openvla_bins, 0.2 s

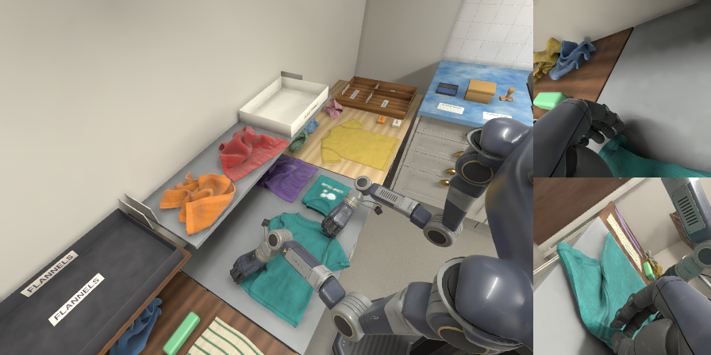R 264 231 1080, -40 73 56, -51 33 -79, 0, tips 15 47 121, 22 59 125, 4 58 124, -13 55 122, -27 56 109. L -69 358 1004, 1 71 70, 98 -15 14, 79, tips 15 0 124, 21 -94 125, 4 -94 125, -12 -94 122, -27 -94 107. Base. Camera 978, -8 -70 -71

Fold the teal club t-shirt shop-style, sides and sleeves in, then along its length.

128 128 128 128 128 128 1 128 128 128 128 128 128 128 128 128 128 128 128 128 128 128 125 129 128 128 130 126 228 128 130 128 128 126 128 128 126 128 128 126 128 128 127 127 128 128 128
